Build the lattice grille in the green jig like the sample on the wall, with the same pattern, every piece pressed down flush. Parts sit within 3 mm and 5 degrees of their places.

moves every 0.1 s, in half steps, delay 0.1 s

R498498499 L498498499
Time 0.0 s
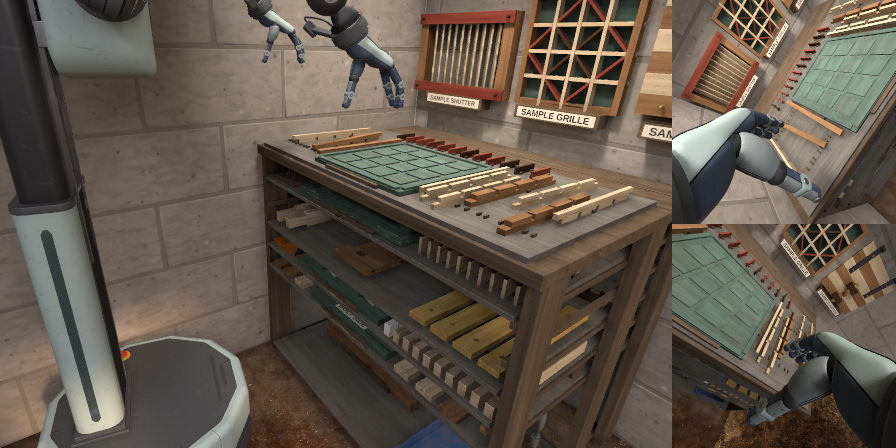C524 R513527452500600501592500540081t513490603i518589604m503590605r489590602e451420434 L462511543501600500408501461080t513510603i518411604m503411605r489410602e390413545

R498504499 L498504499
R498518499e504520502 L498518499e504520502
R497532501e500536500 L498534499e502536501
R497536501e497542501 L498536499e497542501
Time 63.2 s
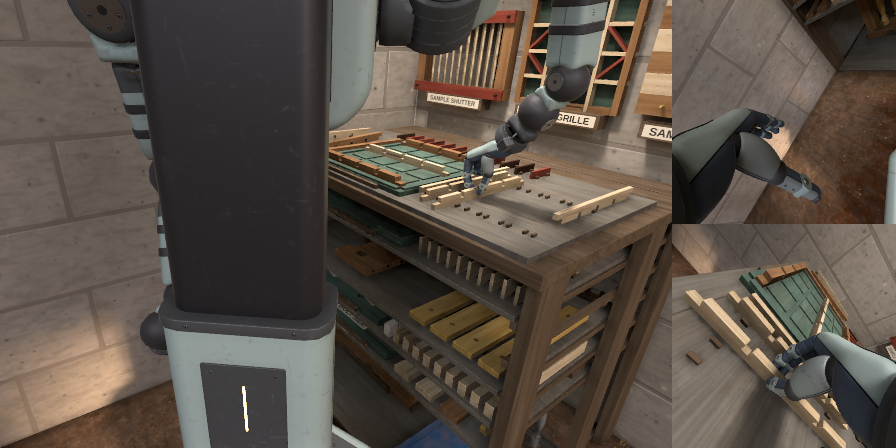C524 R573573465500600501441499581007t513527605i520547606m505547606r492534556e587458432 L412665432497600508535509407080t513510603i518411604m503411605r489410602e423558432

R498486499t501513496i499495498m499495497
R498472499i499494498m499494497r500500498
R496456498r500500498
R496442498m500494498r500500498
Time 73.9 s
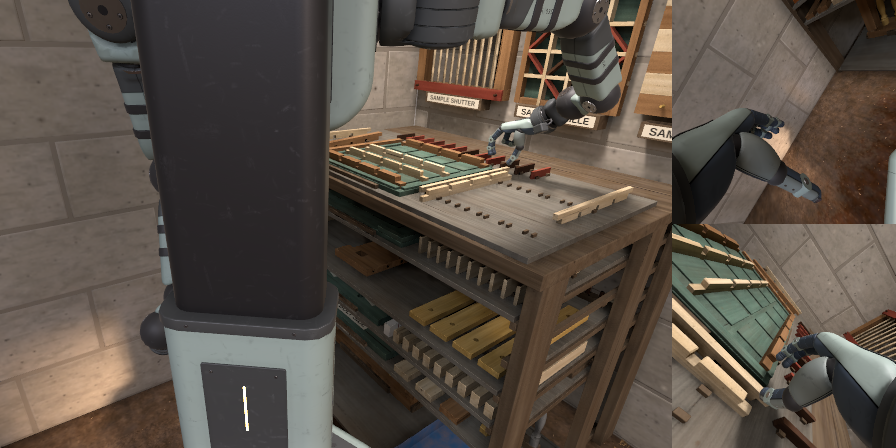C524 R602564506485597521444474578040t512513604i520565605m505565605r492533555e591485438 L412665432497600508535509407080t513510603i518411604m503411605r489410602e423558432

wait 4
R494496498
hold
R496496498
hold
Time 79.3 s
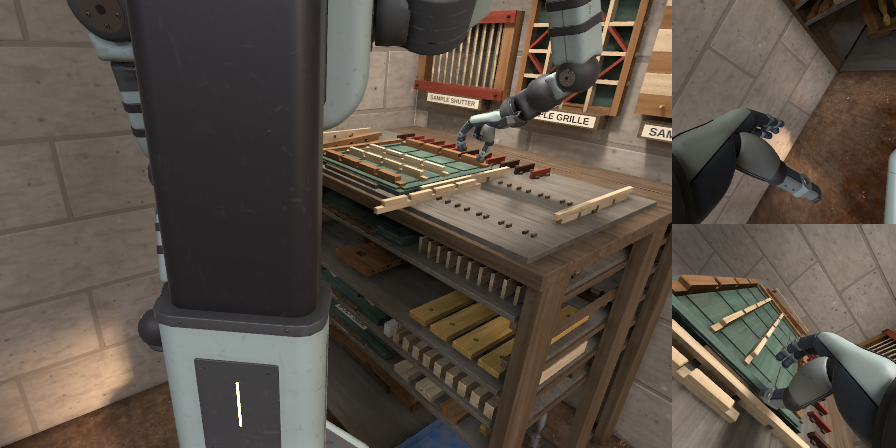C524 R575558488485596523445473579040t512513604i520565605m505565605r492533555e581459440 L409665436496600508533509406080t513510603i518411604m503411605r489410602e421558435

B529541482
B533547480
B535550478
B537552477
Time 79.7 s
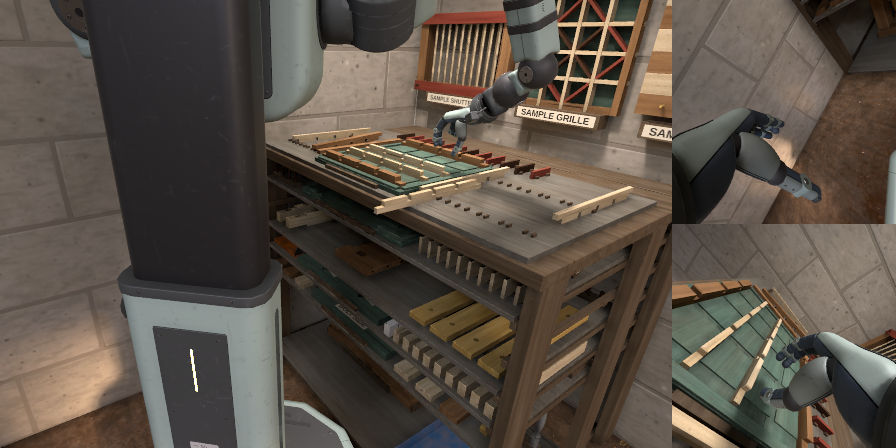C524 R561557498487596523449473582040t512513604i520565605m505565605r492533555e567459449 L393665455497600508528509404080t513510603i518411604m503411605r489410602e408558451

B536550478
B534547479
B530542481
B525536484
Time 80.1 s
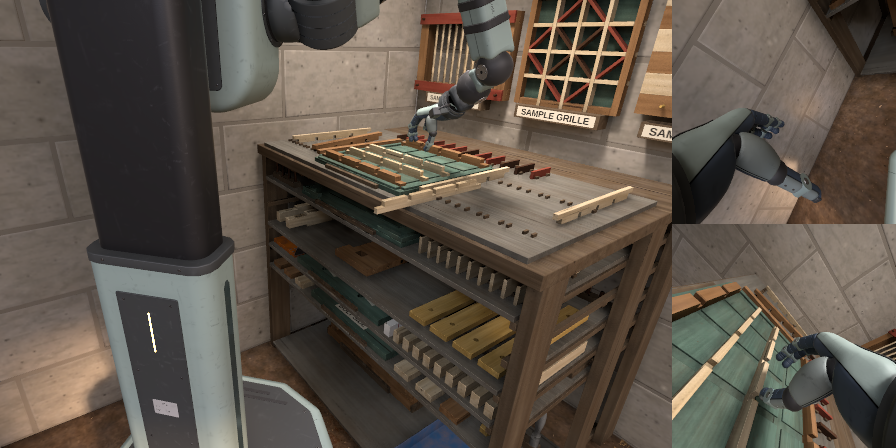C524 R548558509489596524455474585040t512513604i520565605m505565605r492533555e551459460 L378665478498600508521508403080t513510603i518411604m503411605r489410602e392558474

B519528488
B513519492
B506508496
hold
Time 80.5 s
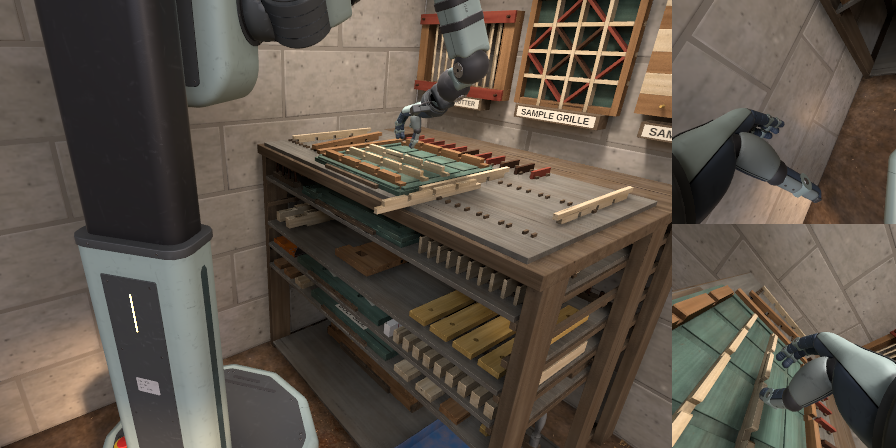C524 R542557515490596524458474587040t512513604i520565605m505565605r492533555e541459466 L370665489498600508518508402080t513510603i518411604m503411605r489410602e383558487

hold
hold
hold
hold
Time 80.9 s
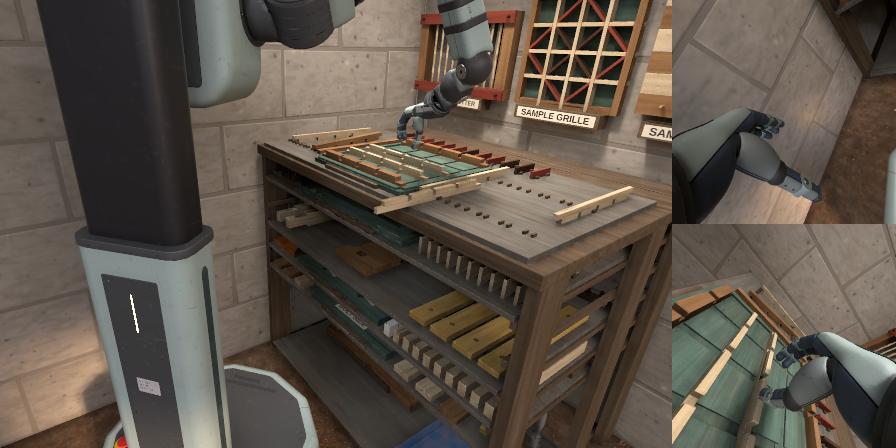C524 R543558514489596525458473587040t512513604i520565605m505565605r492533555e541459466 L371665489498600508518509402080t513510603i518411604m503411605r489410602e383558487

R497498492t500503500i500497500m500497500
R498498478498498499500t500505500i500495500m500495500 L499500497
R498496462496498498500t500505500m500495500
R499496450494496498500t500504500i500496500m500495500
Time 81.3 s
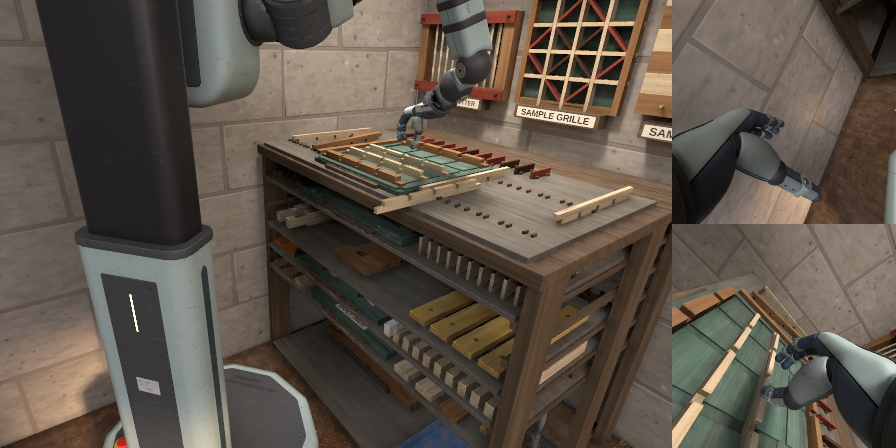C524 R543558512489597523457474587033t512516604i520562605m505562605r492533555e541458466 L371665489498600508518509402080t513510603i518411604m503411605r489410602e383558487

R498498432492494494500t500504500i500496500m500495500
R497498417490494494500i500496500
R497496406489492495500t500501500i500499500m500499500
R499498398487492495500t501504499i500498500m500498499
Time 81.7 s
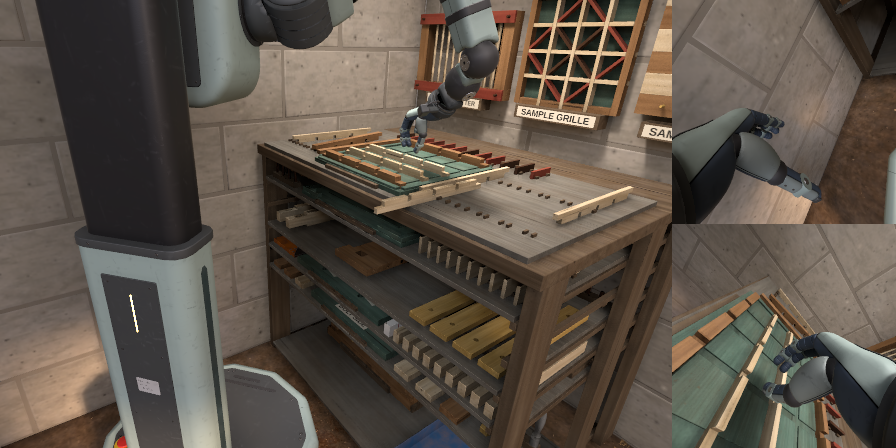C524 R543557496492598516453482586024t512520604i520557605m505557605r492533555e541455464 L371665489498600508518509402080t513510603i518411604m503411605r489410602e383558487

R500498394488492493500t500500501i500499500m500499500
R499498396488492493500t500499500i499500500
R498504400488492493500t500504499i499498499m500497499r500500499
R499510409488492493500t500501500i500499500m500501500r500501500
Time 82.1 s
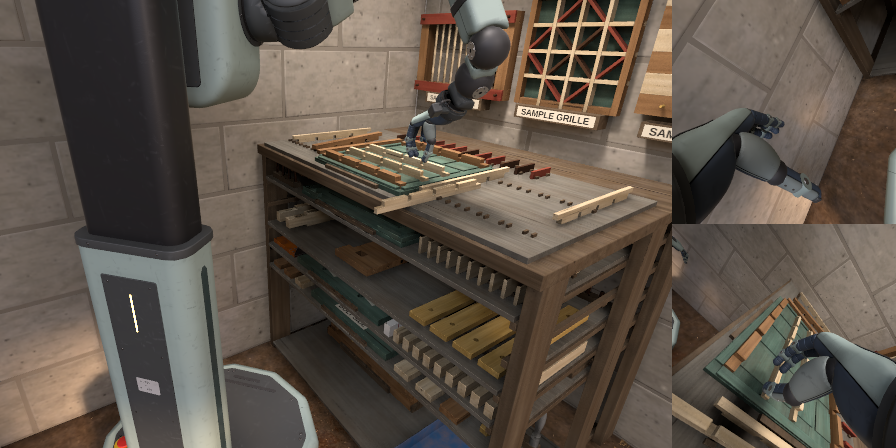C524 R543557472497600507447492584022t513521604i520556605m505556605r492533555e541453461 L371665489498600508518509402080t513510603i518411604m503411605r489410602e383558487

R497518428492494494500m500501500
R499526445493496497500r500500501
R498528467494498498500
R498524484
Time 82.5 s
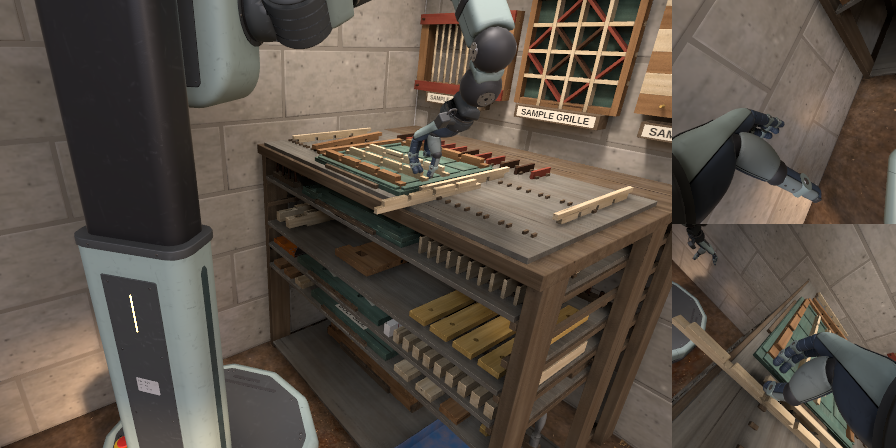C524 R543562457500600500443500582021t512522604i520555605m505556605r492534556e543457459 L371665489498600508518509402080t513510603i518411604m503411605r489410602e383558487

R498512495
hold
hold
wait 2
R500500500
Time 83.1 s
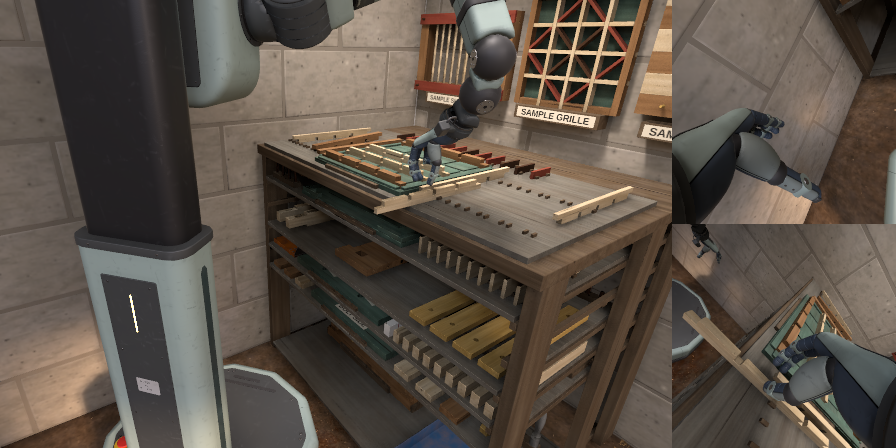C524 R543565456500600500443500582021t512522605i520555605m505556605r492534556e545459458 L371665489498600508518509402080t513510603i518411604m503411605r489410602e383558487

hold
hold
hold
R497506497500498500500
R497514497
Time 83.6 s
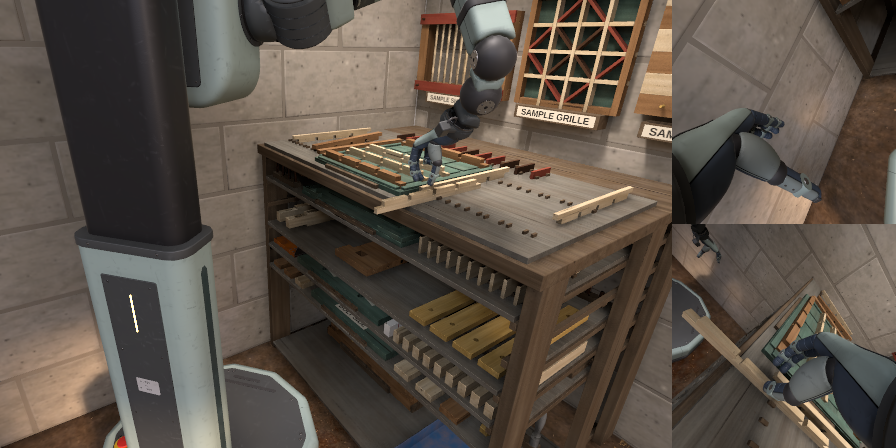C524 R543565456500600500443500582021t512522605i520555605m505556605r492534556e545459458 L371665489498600508518509402080t513510603i518411604m503411605r489410602e383558487

R499524497502498501500
R499530497t500502500i500499500m500499500
R497526497t500506500i500496500m500496500
R496518498i500496500
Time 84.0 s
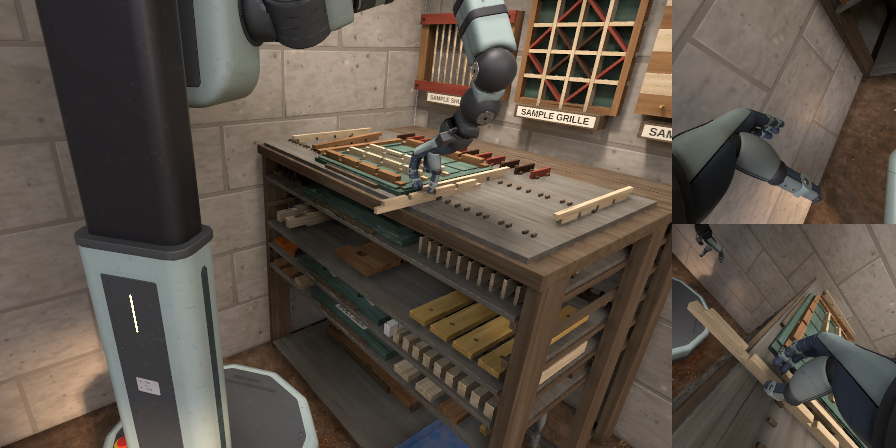C524 R543570456500600501442499581020t513522605i520555605m505556605r492534556e547463456 L371665489498600508518509402080t513510603i518411604m503411605r489410602e383558487

R497508501t500505500i500496500m500496500
Rt500505500i500495500m500495500
Rt500505500
Rt500503500i500495500m500495500
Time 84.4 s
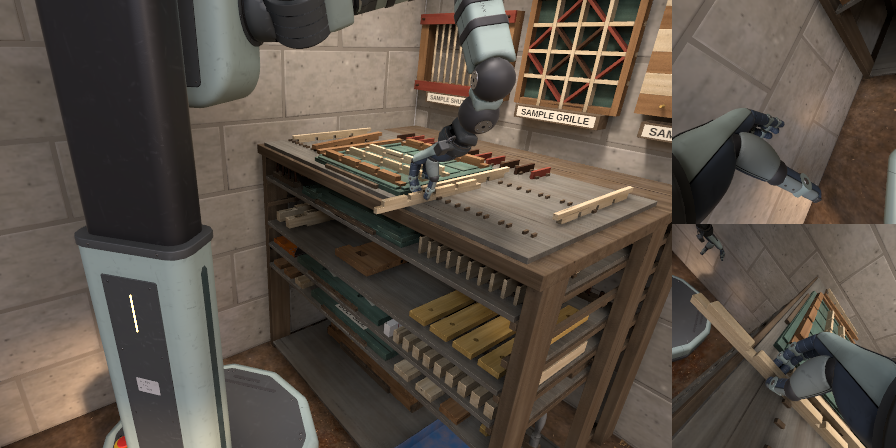C524 R543573456500600501442500581009t513529605i520550605m505551605r492534556e548465455 L371665489498600508518509402080t513510603i518411604m503411605r489410602e383558487

Rt500503499i500499500m500499500
Rt501509497i499497498m500497498r500500498
R499498497t501514495i498495497m499496497
R499486497i499494498m499495497r500500497
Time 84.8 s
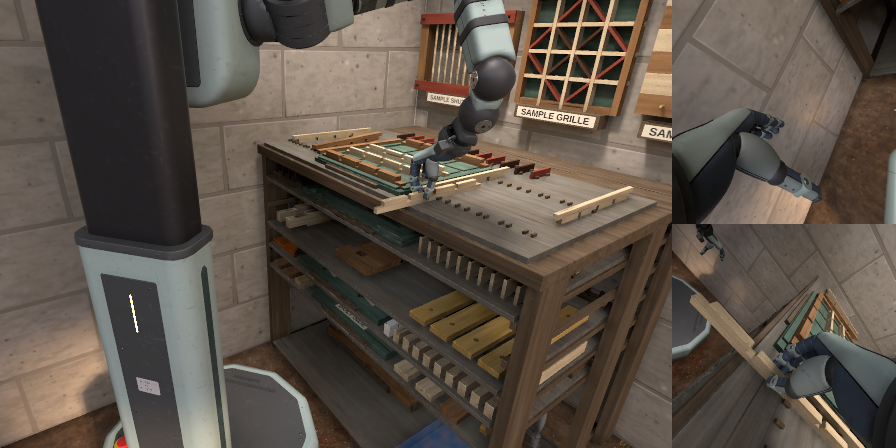C524 R543573456500600501442500581007t513530605i520549606m506549606r492534555e548465455 L371665489498600508518509402080t513510603i518411604m503411605r489410602e383558487

R498472499t501513495i499493498m499494497
R496456500r500500498
R497444501r500500498
R499432508498504499500r500500498
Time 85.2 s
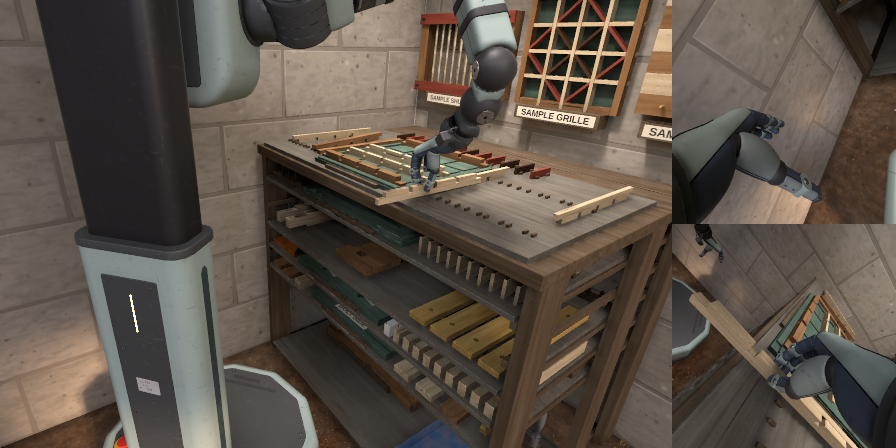C524 R543567456500600500442500581005t512531604i520549605m505549605r492534552e546461457 L371665489498600508518509402080t513510603i518411604m503411605r489410602e383558487

R500428522498512499500e462436513
R500444541499524497500r500500498e462436497
R501468555497532497500
R503484562496534498500
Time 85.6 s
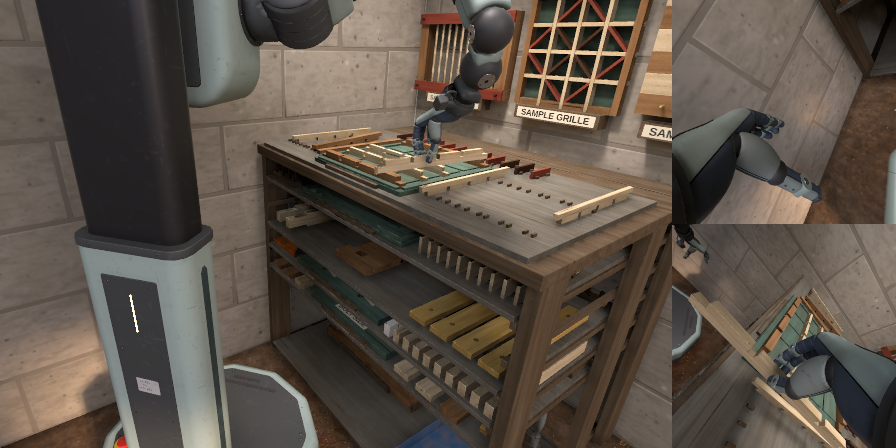C524 R544554462501600499450501587005t512531604i520549605m505549605r492534550e539448459 L371665489498600508518509402080t513510603i518411604m503411605r489410602e383558487

R503492566496536500500t502512496r500501498
R504496564496536500500
R503498562496534498500
R503498562496534498500
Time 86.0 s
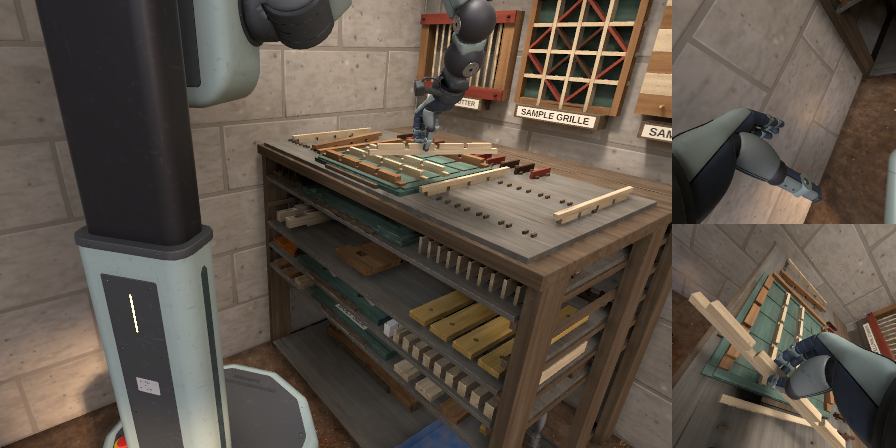C524 R545552476500600495475505597005t512531604i520549605m505549605r492535548e532443465 L371665489498600508518509402080t513510603i518411604m503411605r489410602e383558487

R502498564496536500500r500501499
R504498564494536500500
R505496562496534500500
R505496562496536500500
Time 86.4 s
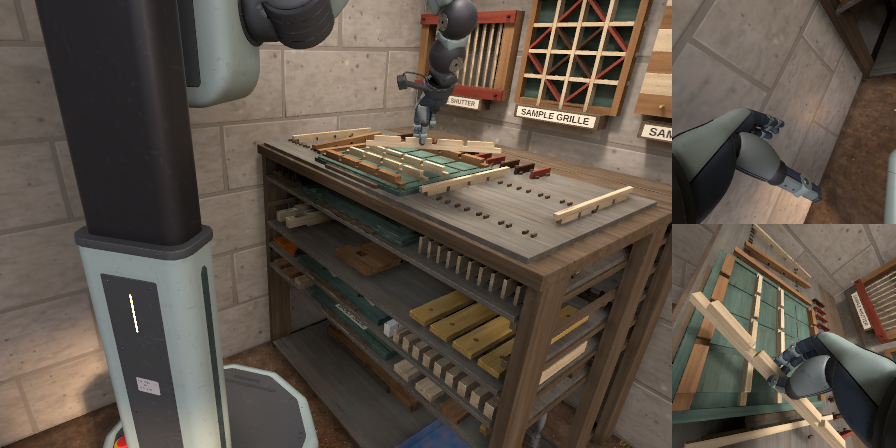C524 R546552490499600491502509600005t512531604i520549605m505549605r492536547e524441474 L371665489498600508518509402080t513510603i518411604m503411605r489410602e383558487

R505498562496536500500
R505498562496536500500
R505498562496536500500
R504498564497536501500
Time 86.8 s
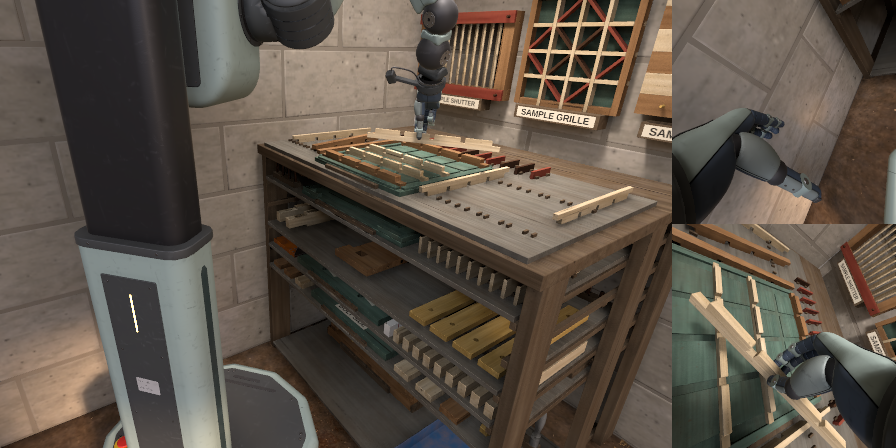C524 R548552505495599488528513595005t512531604i520549605m505549605r492536547e514441483 L371665489498600508518509402080t513510603i518411604m503411605r489410602e383558487

R505498562497536501500
R505498562497536503500
R505500562497536503500
R507504563497536503500
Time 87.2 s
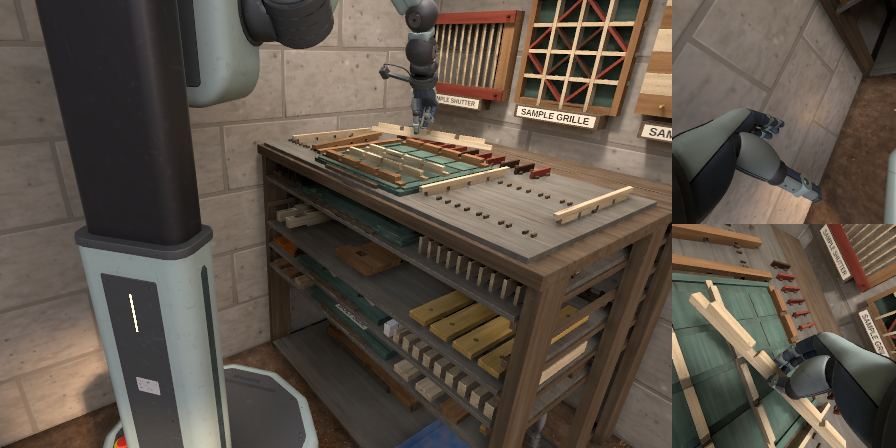C524 R549552519490599487553516584005t512531604i520549605m505549605r492536547e505443491 L371665489498600508518509402080t513510603i518411604m503411605r489410602e383558487

R505508561497534503500
R504518558499532502500
R505528552499530502500
R503538534499520502500
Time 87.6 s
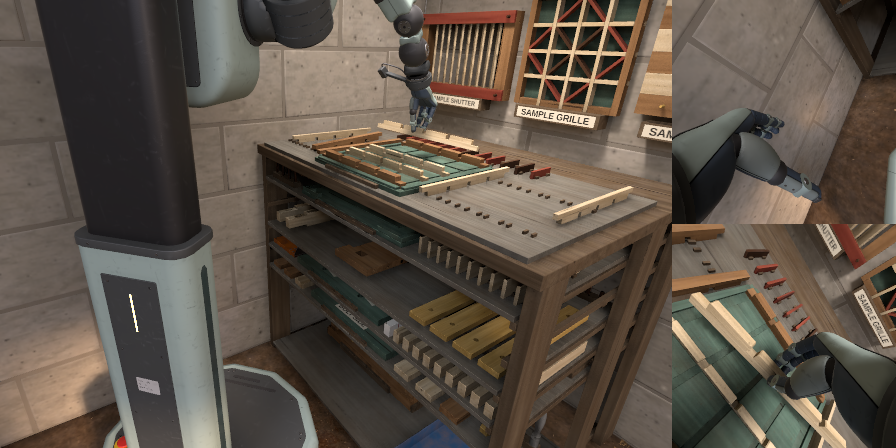C524 R550554533484598488572520567005t512531604i520549605m505549605r492536547e500449497 L371665489498600508518509402080t513510603i518411604m503411605r489410602e383558487

R501544518500510500500
R500536504500504500500
R498524499
R498510499
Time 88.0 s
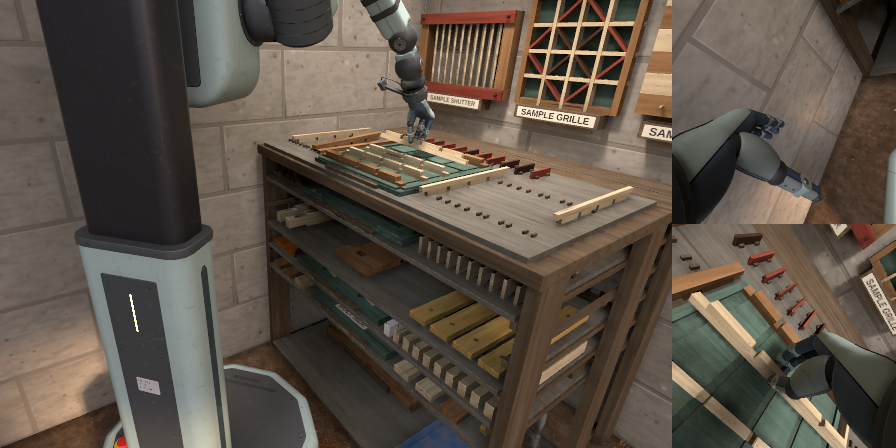C524 R551563539482598489578521559005t512531604i520549605m505549605r492536547e502457501 L371665489498600508518509402080t513510603i518411604m503411605r489410602e383558487

R499502497
hold
hold
R502504501499504497500
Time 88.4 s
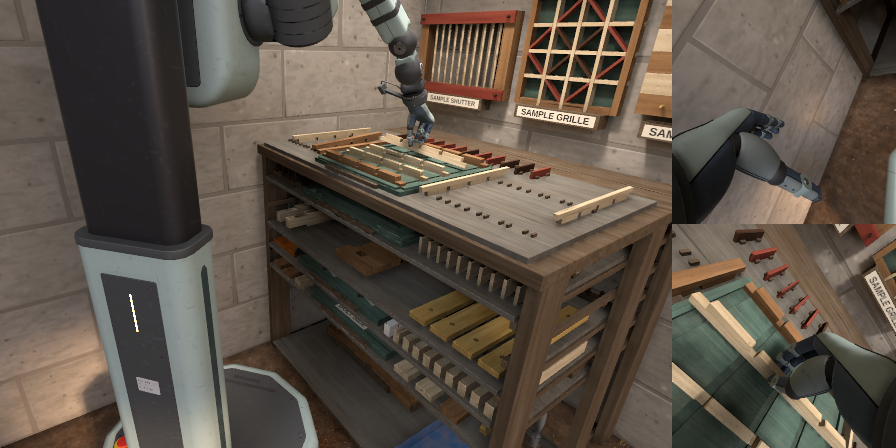C524 R551565539482598489578521559005t512531604i520549605m505549605r492536547e502458501 L371665489498600508518509402080t513510603i518411604m503411605r489410602e383558487

R505512504500506496500
R502512505501504498500
R500510500
R502506494
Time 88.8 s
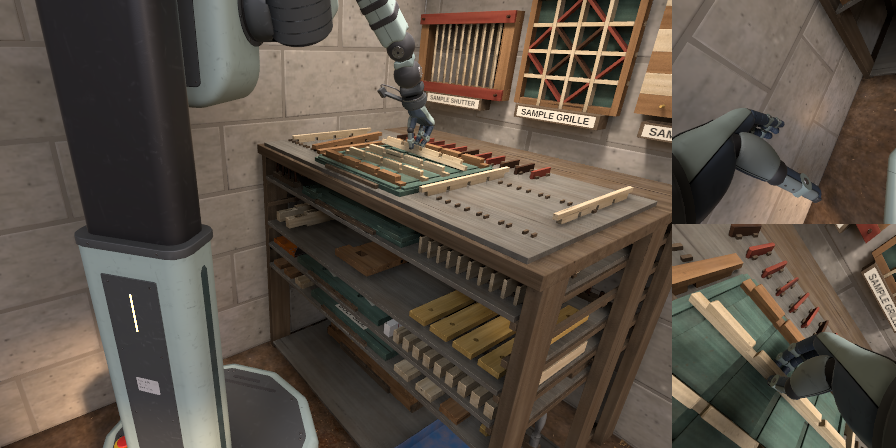C524 R551567540483598490580520556005t512531604i520549605m505549605r492536547e502460502 L371665489498600508518509402080t513510603i518411604m503411605r489410602e383558487

R503504493
R502504496499500497500
R502504501t501512496i498492497
R503502503498500499500
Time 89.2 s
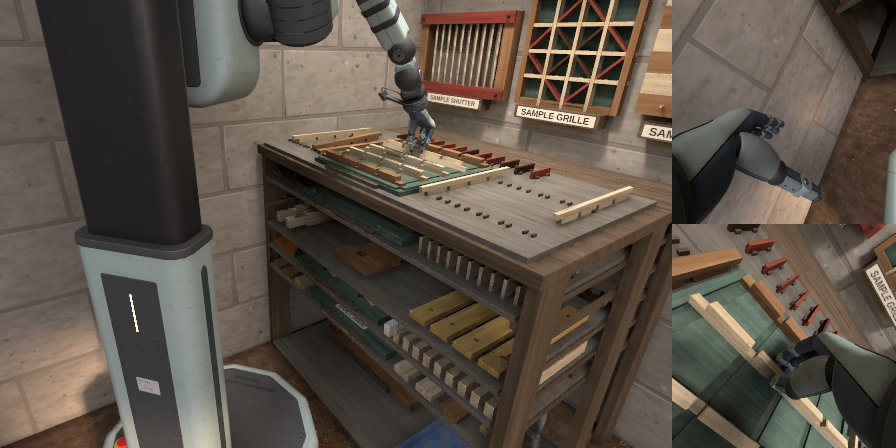C524 R552569539484598490580519556005t512531604i520549605m505549605r492536547e503462503 L371665489498600508518509402080t513510603i518411604m503411605r489410602e383558487

R505502504498500499500
R506502502502500496500
R502500501506500492500
R496500498511500485500
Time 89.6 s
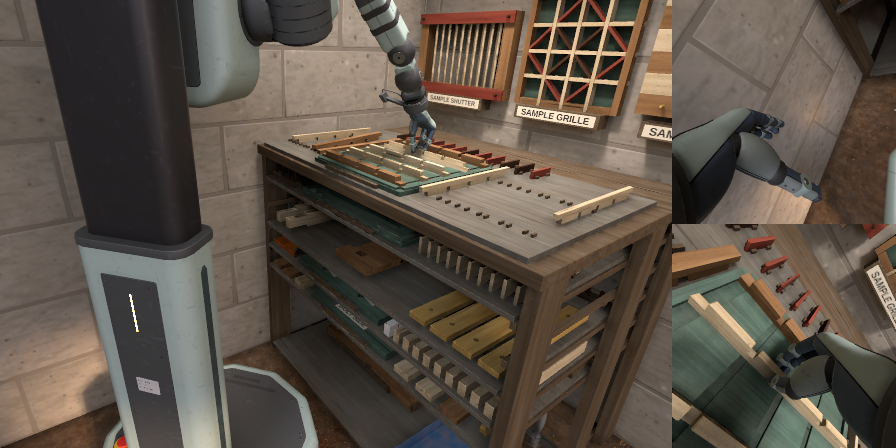C524 R553570540485598489581519556005t512531604i519548605m505549605r492536547e503463503 L371665489498600508518509402080t513510603i518411604m503411605r489410602e383558487

R493500495515500480500
R492500494514502482500
R493502495511502485500
R495502496506500492500
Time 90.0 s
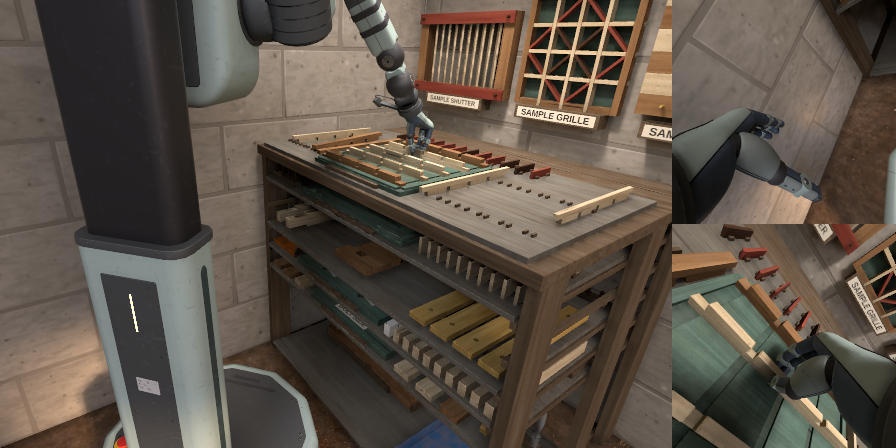C524 R553570540497600498583503556005t512530604i519548605m505549605r492536547e498464505 L371665489498600508518509402080t513510603i518411604m503411605r489410602e383558487

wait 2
Rt501510497i499495498m500496498
Rt500503499i500498499m500499499
Rt500499500i500501500m500501500
hold
Rt500499500i500501500m500501500
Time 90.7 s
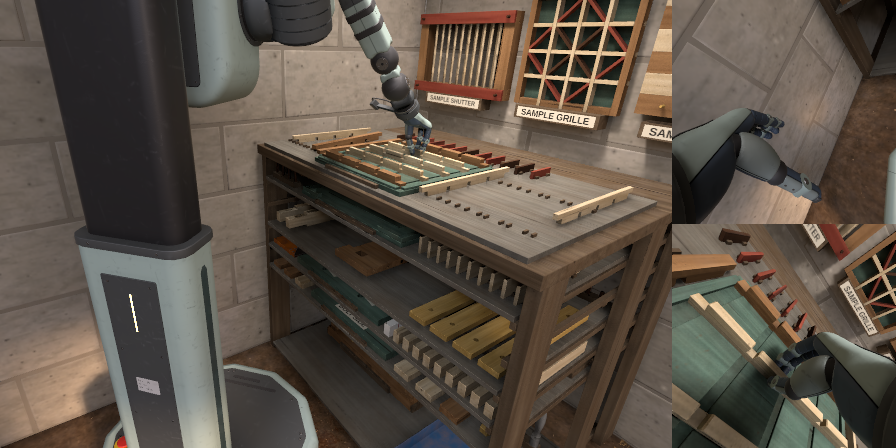C524 R552570540501600500583499556007t512529605i519549605m505550605r492536547e496464506 L371665489498600508518509402080t513510603i518411604m503411605r489410602e383558487

Rt500499500i500501500m500501500
Rt500497500i500503500m500503500
Rt501494500i500505500m500506500r500499502
Rm500505500r500499504
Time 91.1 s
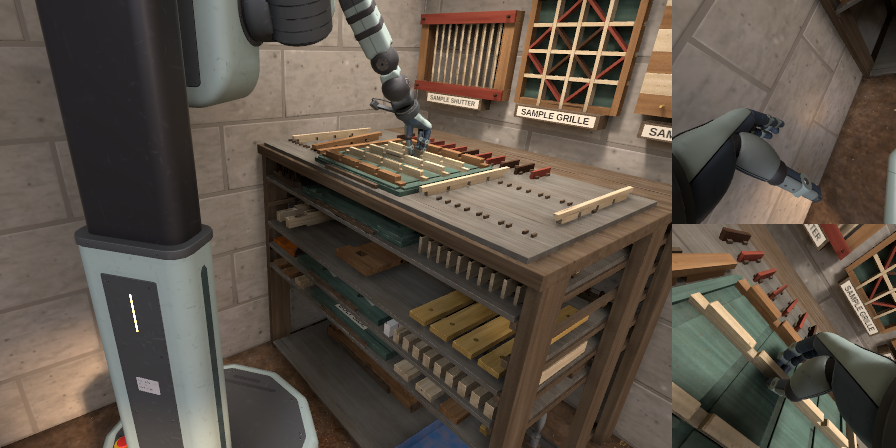C524 R552571540501600500583499556012t511527605i519552605m505552605r492536547e496464506 L371665489498600508518509402080t513510603i518411604m503411605r489410602e383558487

Rr500500505
R500496500i500502500r500499505
R500490500m501500500r500499504
R499482497r500499503
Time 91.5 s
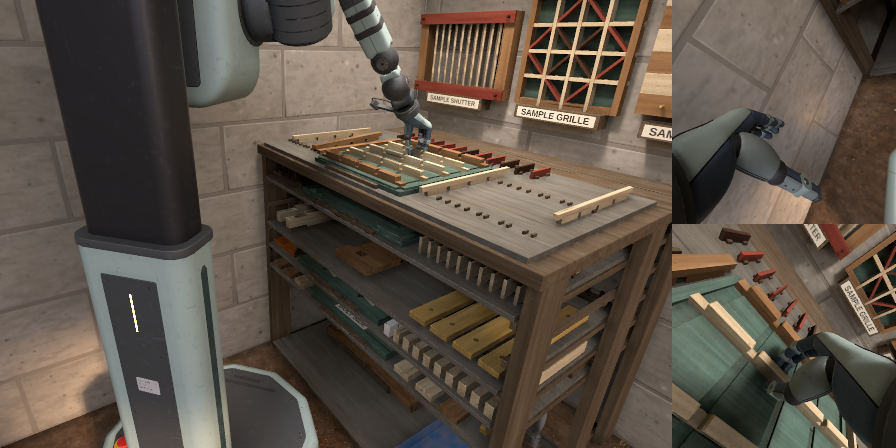C524 R552570540501600500583499556021t512523605i519556605m505556605r492534553e496464506 L371665489498600508518509402080t513510603i518411604m503411605r489410602e383558487

R499472497r500500502
R499462497
R499460497
R499460497
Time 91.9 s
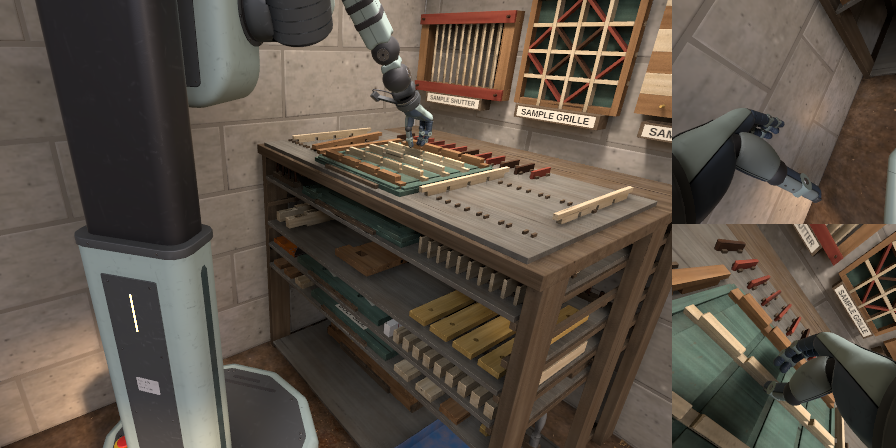C524 R552564540501600500583499556021t512523605i519556605m506556605r492534555e495460504 L371665489498600508518509402080t513510603i518411604m503411605r489410602e383558487

R499468497e487482495
R499478497
hold
R499496497
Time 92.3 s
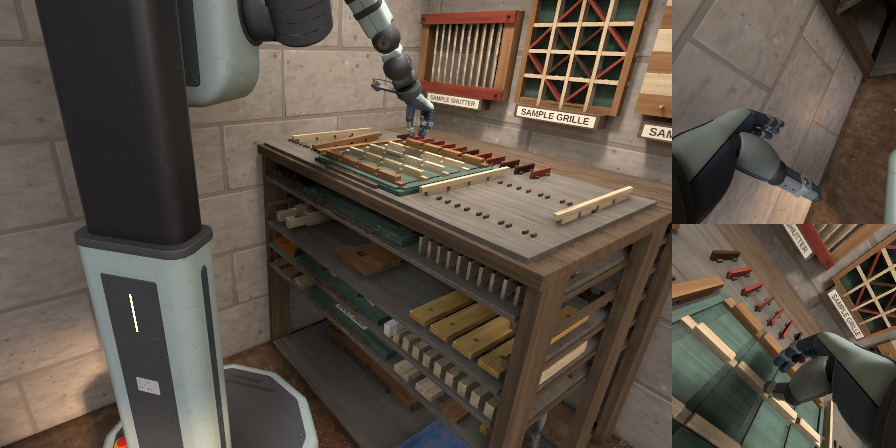C524 R552558540501600500583499556021t512522605i519556605m506556605r492534555e493455503 L371665489498600508518509402080t513510603i518411604m503411605r489410602e383558487

hold
hold
B500499501
B500493509
B499483525
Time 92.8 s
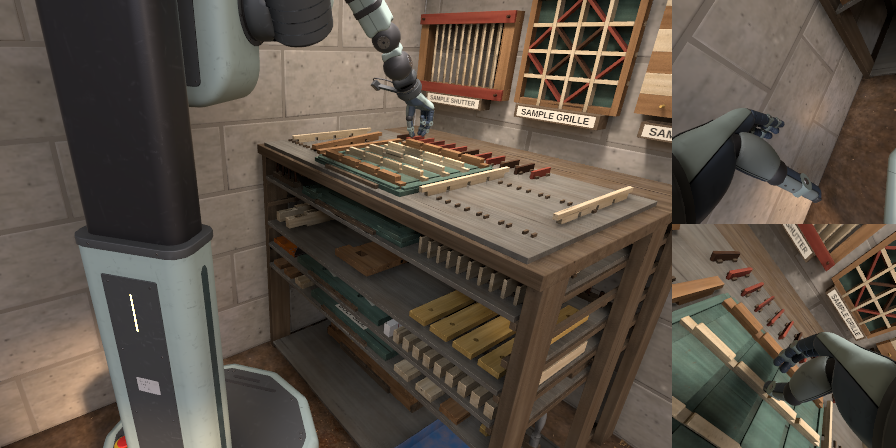C524 R552558540501600500582499557021t512522605i519556605m506556605r492534555e493455502 L371665488498600508518509402080t513510603i518411604m503411605r489410602e383558487

B499473541
B500464554
B501458562
B501457564
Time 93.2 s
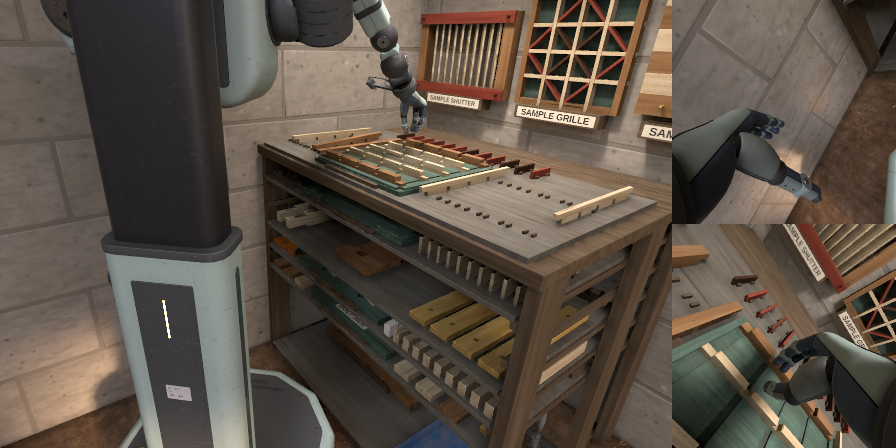C524 R549558553501600501574499567021t512522605i519556605m506556605r492534555e495455507 L377665477497600508532509406080t513510603i518411604m503411605r489410602e388558479

B500459561
B500465553
B500473541
B500484525
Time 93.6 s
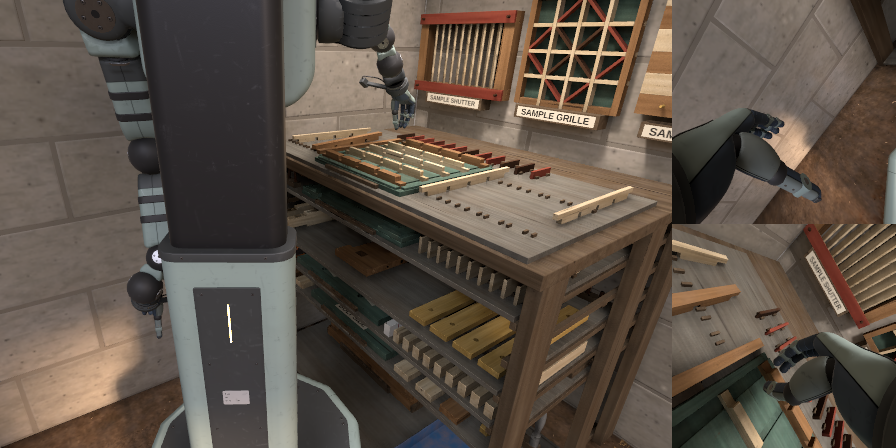C524 R543558570501600500561499579021t512522605i519556605m506556605r492534555e498455515 L387665465495600507548509413080t513510603i518411604m503411605r489410602e397558468

hold
R494496498
hold
hold
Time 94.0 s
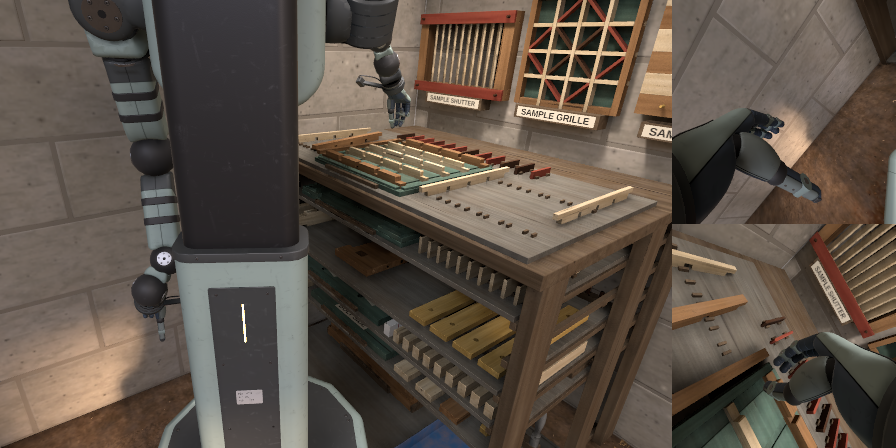C524 R541558573501600501559499581021t512522605i519556605m506556605r492534555e498455517 L388665463495600507550509414080t513510603i518411604m503411605r489410602e400558466

hold
hold
hold
hold
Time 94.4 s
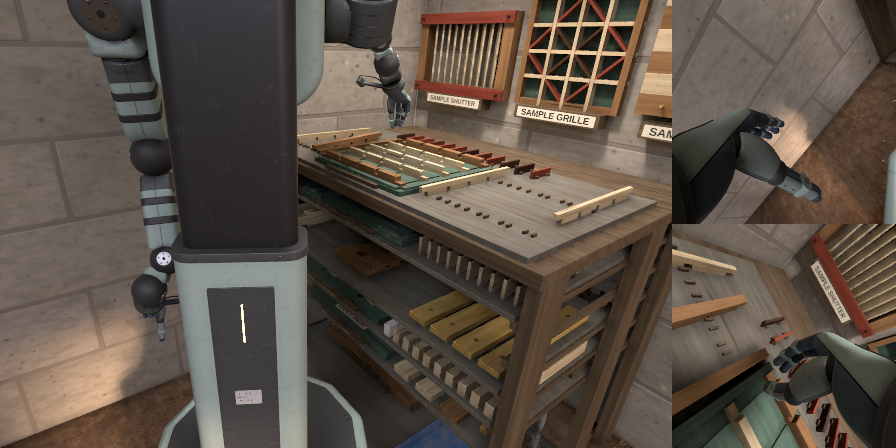C524 R542558573501600501559499581021t512522605i519556605m506556605r492534555e498455517 L388665463495600507550509414080t513510603i518411604m503411605r489410602e400558466

R504498491500502500500
R511498483500506500500
R523498470500514500500
R534498460500520500500
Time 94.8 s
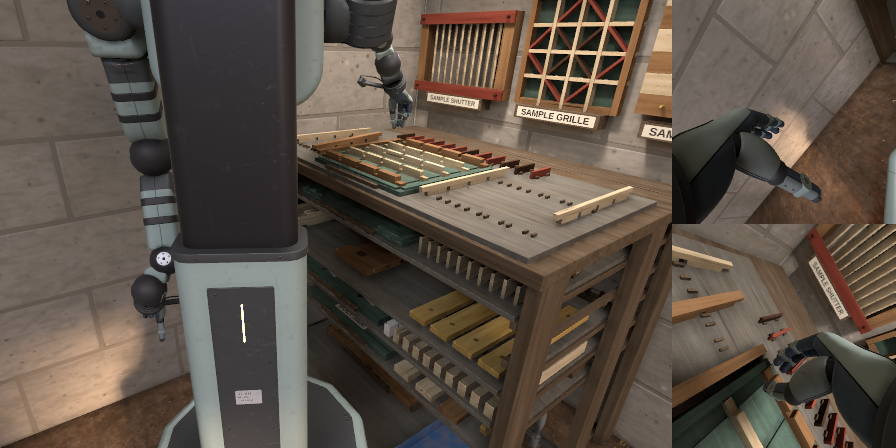C524 R543558570501600500561499579021t512522605i519556605m506556605r492534555e498454517 L388665463495600507550509414080t513510603i518411604m503411605r489410602e400558466

R545498443500526500500
R554498431500530500500
R561498426500534500500
R563498420500536500500
